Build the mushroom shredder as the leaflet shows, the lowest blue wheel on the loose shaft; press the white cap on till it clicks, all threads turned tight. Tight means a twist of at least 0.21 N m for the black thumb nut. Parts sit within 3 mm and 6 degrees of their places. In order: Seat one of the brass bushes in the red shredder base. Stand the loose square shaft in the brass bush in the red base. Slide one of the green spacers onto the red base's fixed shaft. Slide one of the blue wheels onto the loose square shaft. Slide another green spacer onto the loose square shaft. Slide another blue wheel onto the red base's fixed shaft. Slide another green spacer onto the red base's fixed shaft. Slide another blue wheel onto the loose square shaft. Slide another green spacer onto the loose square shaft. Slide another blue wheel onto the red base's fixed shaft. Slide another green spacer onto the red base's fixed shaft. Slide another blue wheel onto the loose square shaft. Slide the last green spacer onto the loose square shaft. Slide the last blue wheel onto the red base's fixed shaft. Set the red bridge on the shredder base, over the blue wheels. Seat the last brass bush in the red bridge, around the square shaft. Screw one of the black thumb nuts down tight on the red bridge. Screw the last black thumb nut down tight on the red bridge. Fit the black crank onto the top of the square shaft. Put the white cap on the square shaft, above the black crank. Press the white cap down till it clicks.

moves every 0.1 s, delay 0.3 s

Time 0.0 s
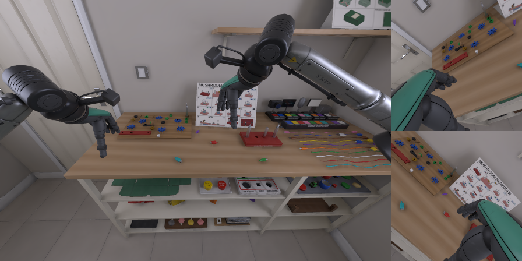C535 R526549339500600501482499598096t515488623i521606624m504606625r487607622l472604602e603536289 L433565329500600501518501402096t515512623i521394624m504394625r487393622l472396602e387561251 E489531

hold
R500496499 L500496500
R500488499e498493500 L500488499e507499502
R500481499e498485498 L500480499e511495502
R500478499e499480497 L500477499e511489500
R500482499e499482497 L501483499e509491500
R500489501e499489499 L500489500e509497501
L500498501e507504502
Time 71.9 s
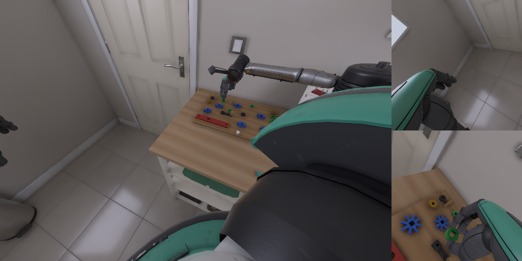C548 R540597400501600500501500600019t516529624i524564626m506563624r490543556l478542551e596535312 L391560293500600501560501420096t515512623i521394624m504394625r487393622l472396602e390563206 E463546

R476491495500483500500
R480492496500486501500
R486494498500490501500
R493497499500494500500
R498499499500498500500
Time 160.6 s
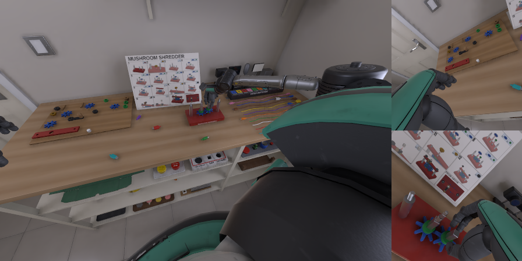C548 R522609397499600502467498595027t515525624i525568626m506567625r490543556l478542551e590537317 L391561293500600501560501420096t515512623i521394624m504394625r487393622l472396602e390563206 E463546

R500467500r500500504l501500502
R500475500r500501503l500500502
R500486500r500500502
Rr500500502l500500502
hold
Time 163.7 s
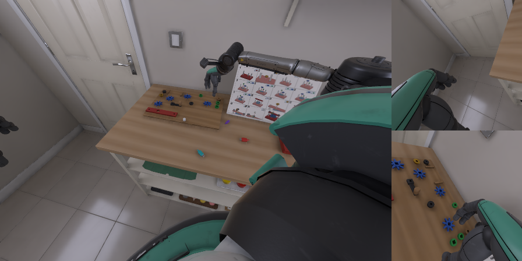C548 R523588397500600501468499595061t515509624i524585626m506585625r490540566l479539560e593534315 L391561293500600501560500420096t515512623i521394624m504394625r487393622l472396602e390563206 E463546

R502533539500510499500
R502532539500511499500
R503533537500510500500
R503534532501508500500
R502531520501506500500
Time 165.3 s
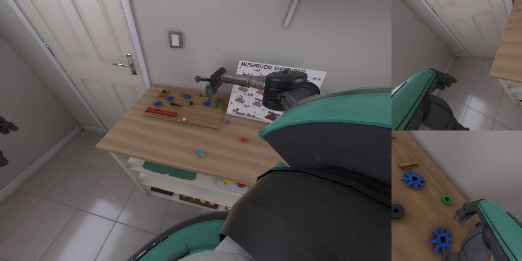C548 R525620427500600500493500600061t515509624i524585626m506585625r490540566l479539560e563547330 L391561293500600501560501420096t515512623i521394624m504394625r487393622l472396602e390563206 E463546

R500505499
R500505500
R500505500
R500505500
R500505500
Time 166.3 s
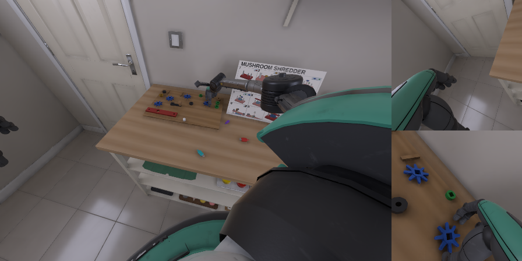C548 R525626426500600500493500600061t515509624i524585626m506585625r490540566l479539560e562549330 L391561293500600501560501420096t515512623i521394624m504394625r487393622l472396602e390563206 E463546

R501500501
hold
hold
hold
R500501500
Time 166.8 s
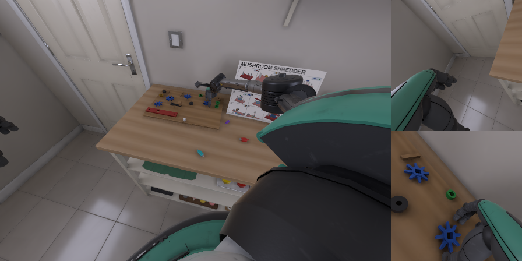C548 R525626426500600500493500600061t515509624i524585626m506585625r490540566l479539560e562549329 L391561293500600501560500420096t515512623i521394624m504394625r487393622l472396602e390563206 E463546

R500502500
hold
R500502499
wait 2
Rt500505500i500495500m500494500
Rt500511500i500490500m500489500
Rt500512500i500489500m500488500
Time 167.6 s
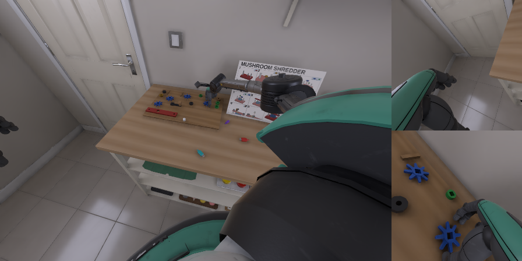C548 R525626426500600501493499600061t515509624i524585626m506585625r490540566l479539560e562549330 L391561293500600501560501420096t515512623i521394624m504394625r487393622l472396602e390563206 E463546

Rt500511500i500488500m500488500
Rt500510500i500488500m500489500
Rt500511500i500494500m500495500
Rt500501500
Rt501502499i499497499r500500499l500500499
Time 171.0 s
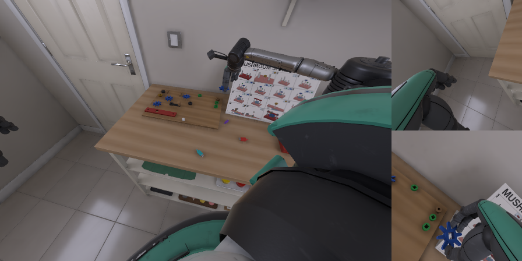C548 R542586403501600499518500598031t515520625i525567626m506565625r490541563l479540557e594534314 L391561293500600501560500420096t515512623i521394624m504394625r487393622l472396602e390563206 E463546

B480502431
B479502428
B480502428
B481502432
B482502439
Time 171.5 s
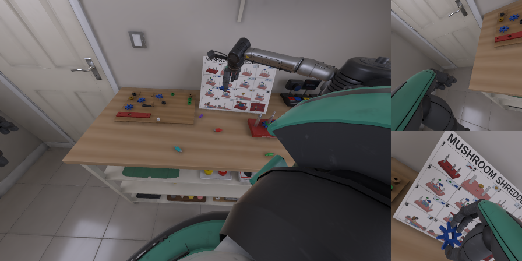C548 R542586404500600500518500598031t515520625i525567626m506565625r490541563l479540557e593534315 L391560293500600501560500420096t515512623i521394624m504394625r487393622l472396602e389563206 E463546

B485501449
B489501460
B493500474
B496500488
hold
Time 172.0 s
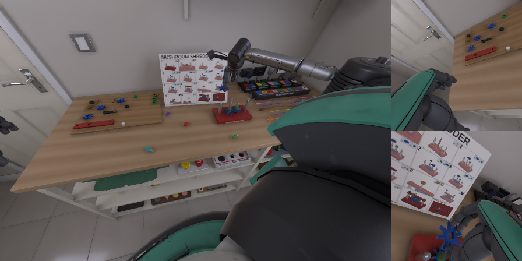C548 R542586404500600500518500598031t515520625i525567626m506565625r490541563l479540557e593534315 L391560293500600501560501420096t515512623i521394624m504394625r487393622l472396602e389563206 E463546

hold
hold
hold
hold
R500508499
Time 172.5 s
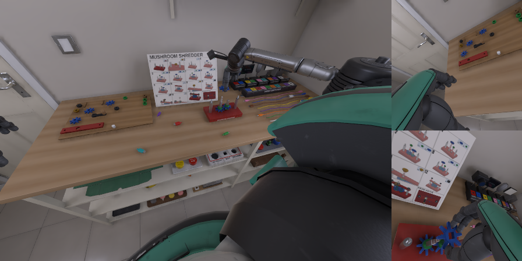C548 R542586404500600500518500598031t515520625i525567626m506565625r490541563l479540557e593534315 L391561293500600501560500420096t515512623i521394624m504394625r487393622l472396602e390563206 E463546

R498517498
R498520499
R500516500
R501509499
R500503499
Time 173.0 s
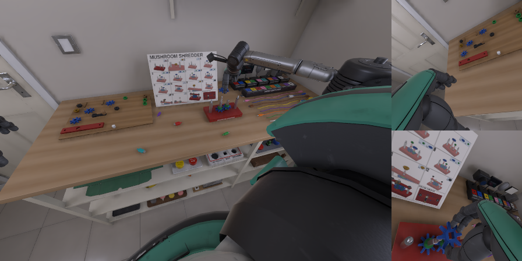C548 R542589403500600499518500598031t515520625i525567626m506565625r490541563l479540557e593534315 L391561293500600501560501420096t515512623i521394624m504394625r487393622l472396602e389563206 E463546

hold
hold
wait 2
R500505501501499500500
R500510501
R500515501
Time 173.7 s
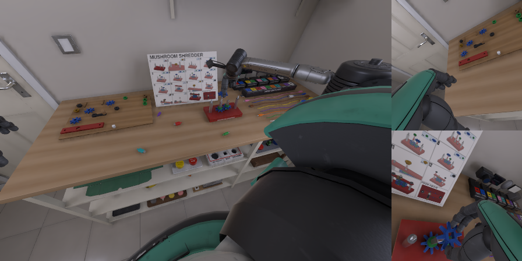C548 R542594403500600499518500598031t515520625i525567626m506565625r490541563l479540557e593535315 L391561293500600501560501420096t515512623i521394624m504394625r487393622l472396602e390563206 E463546

R500518501
R500518500
R500515500
R501511500
R500508500
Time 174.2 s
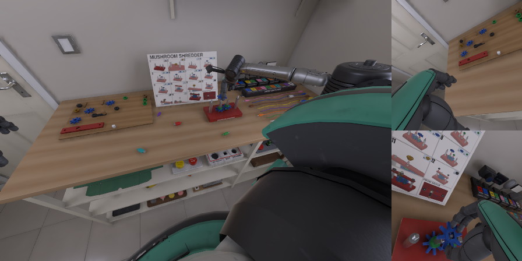C548 R541600404500600500517500599031t515520625i525567626m506565625r490541563l479540557e592536316 L391561293500600501560501420096t515512623i521394624m504394625r487393622l472396602e390563206 E463546

R500504499
R500502499
hold
hold
R500500500501500501500
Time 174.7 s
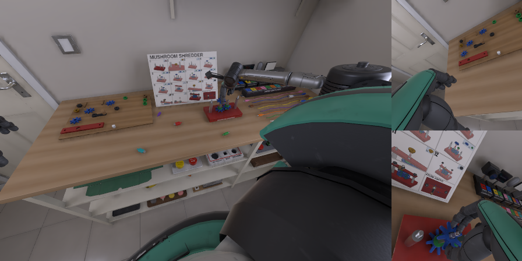C548 R542605404500600500517500599031t515520625i525566626m506565625r490541563l479540557e591537316 L391561293500600501560501420096t515512623i521394624m504394625r487393622l472396602e390563206 E463546

R500501500502500502500
R500503500
R501505500501500501500
R501510500501500501500
R500516500
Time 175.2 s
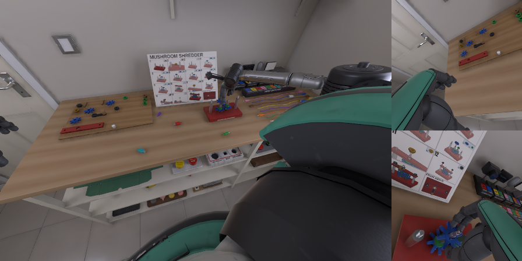C548 R541606404499600502517499599031t515520625i525566626m506565625r490541563l479540557e592537316 L391561293500600501560501420096t515512623i521394624m504394625r487393622l472396602e390563206 E463546

R500518500
R500516500
R500509500
hold
hold
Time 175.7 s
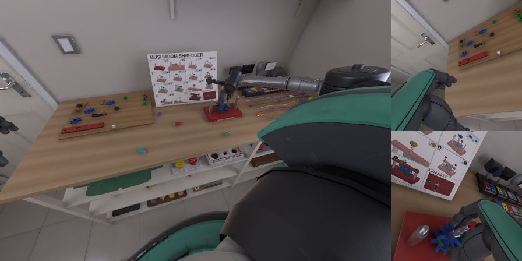C548 R542613403497600502517498599031t515520625i525566626m506565625r490541563l479540557e591538316 L391561293500600501560501420096t515512623i521394624m504394625r487393622l472396602e390563206 E463546

hold
hold
R500502500500499501500
R500502499500498501500
hold
R501502499499499500500
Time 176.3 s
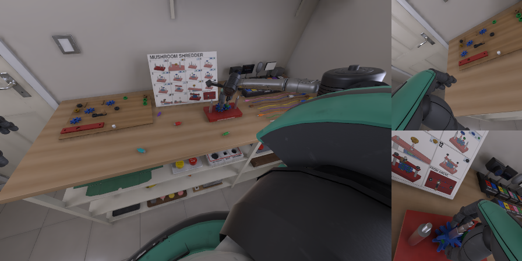C548 R541615404498600503517497599031t515520625i525566626m506565625r490541563l479540557e591539317 L391561293500600501560501420096t515512623i521394624m504394625r487393622l472396602e390563206 E463546

R501502499499500500500
R501502500500502500500
R501502501500503501500
R501502501499504501500
R500502501499505500500
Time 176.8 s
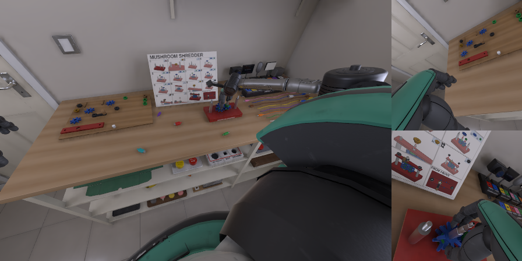C548 R542615404498600503515498599031t515520625i525566626m506565625r490541563l479540557e591538316 L391561293500600501560501420096t515512623i521394624m504394625r487393622l472396602e390563206 E463546

R500502500500504500500
R499502499
hold
R500502498499499500500t503505499i499497499r500500499l500500499
R500502498499497500500
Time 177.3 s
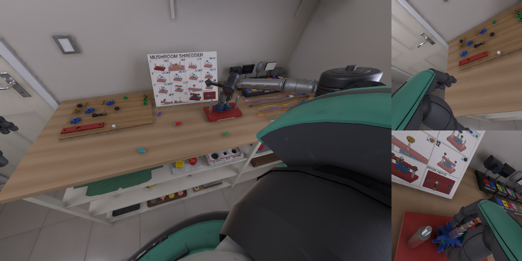C548 R541615404498600503521497598031t514519625i525566626m506565625r490541563l479540557e590539317 L391561293500600501560501420096t515512623i521394624m504394625r487393622l472396602e390563206 E463546

R501502499500497501500
R501502499500498501500
hold
hold
R500502500500499500500
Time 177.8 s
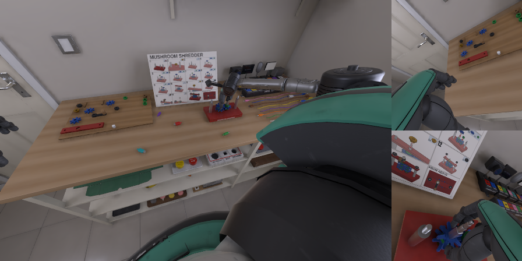C548 R541615404498600503518498598031t516520624i524566626m506565625r490541562l478540556e591539317 L391561293500600501560501420096t515512623i521394624m504394625r487393622l472396602e390563206 E463546

R499502499500498500500t500505500
R500502499499497501500
R500502499499497501500
R501502499
R502502499500500500500
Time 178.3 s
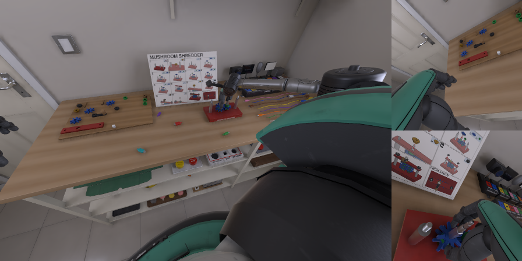C548 R541615404498600503515497599031t515520624i524566626m506565625r490541562l478540556e591539317 L391561293500600501560501420096t515512623i521394624m504394625r487393622l472396602e390563206 E463546

R502502500500503500500
R502502501500505500500
R501502501500507500500
R500502501499508501500
R499502501499506501500
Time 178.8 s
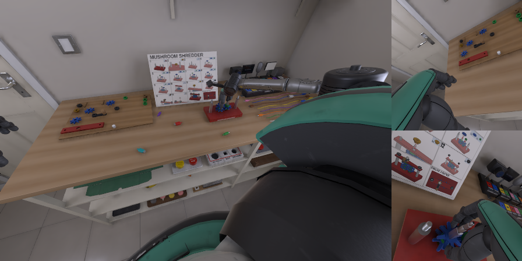C548 R542615404498600503515497599031t515520625i524566626m506565625r490541562l478540556e591539316 L391561293500600501560501420096t515512623i521394624m504394625r487393622l472396602e390563206 E463546

R499502499500504500500
R499503498500500500500
R499503497500497500500
R500502498500495501500
R501502499500495501500
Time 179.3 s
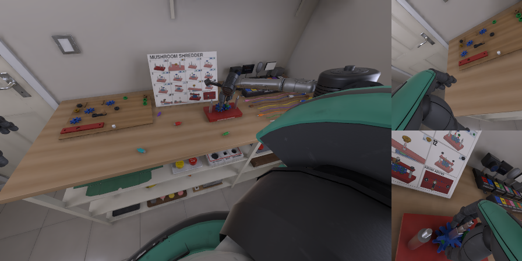C548 R541614404498600503524497597031t514519625i524566625m506564625r490541562l478540556e589539318 L391561293500600501560501420096t515512623i521394624m504394625r487393622l472396602e390563206 E463546

R501502500
R501502500499498500500
R501502500499499500500
hold
hold
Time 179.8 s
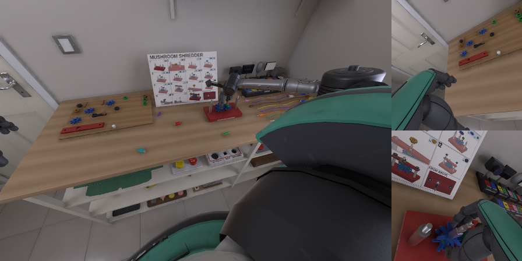C548 R541615404498600503518497598031t515519625i524566625m506565625r490541562l478540556e591539317 L391561293500600501560501420096t515512623i521394624m504394625r487393622l472396602e390563206 E463546

R500502500500499501500
R499502500500497501500
R500502499499496500500
R500502498499496500500
R501502499
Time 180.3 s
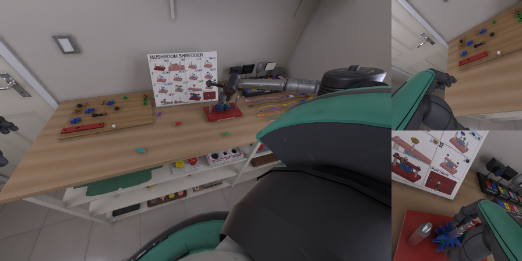C548 R541615404497600503516497599031t515519625i524566625m506565625r490541562l478540556e591539317 L391561293500600501560501420096t515512623i521394624m504394625r487393622l472396602e390563206 E463546

R502502499
R503502501500503500500
R503502502500507500500
R501502502499510501500
R500502502499511501500
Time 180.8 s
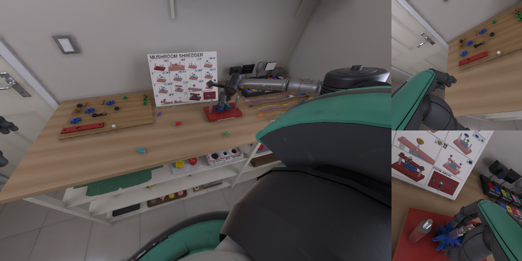C548 R542615403498600503512498599031t515519625i524566625m506565625r490541562l478540556e592538316 L391561293500600501560501420096t515512623i521394624m504394625r487393622l472396602e390563206 E463546

R498502501500509500500
R497502499500505500500
R498503497500500501500
R499503496500496501500
R501503497500493500500
